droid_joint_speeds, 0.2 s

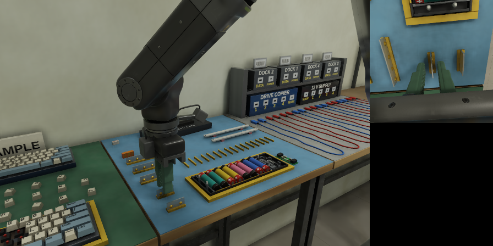R joints -38 36 97 0 47 129, 447 222 29, 0 0 -100, -100 1 0, 19. Torso joints 429. Base. Camera 17 410 337, 82 -46 -34, -50 -87 -2

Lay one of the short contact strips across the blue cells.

[0.00, 0.00, 0.00, -0.01, 0.02, 0.01, 1.00, 0.000, 0.000, 0.000, 0.00]
